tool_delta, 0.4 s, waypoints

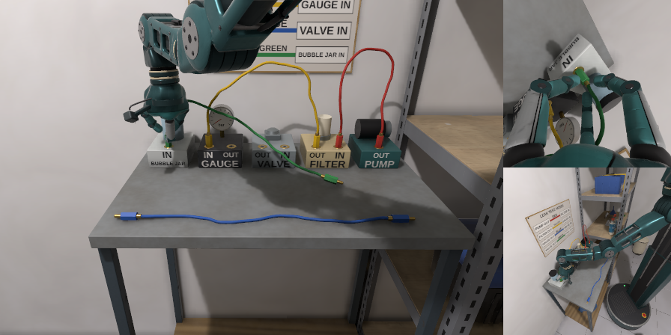R -206 288 784, -19 83 52, -28 -56 78, 25, tips 0 -22 152, 18 10 152, -18 10 152. Base. Camera 384, 0 45 90, 100 0 0

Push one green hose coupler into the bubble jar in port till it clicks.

R500492486489500500506t500499500i502501500m496503500 B500500500
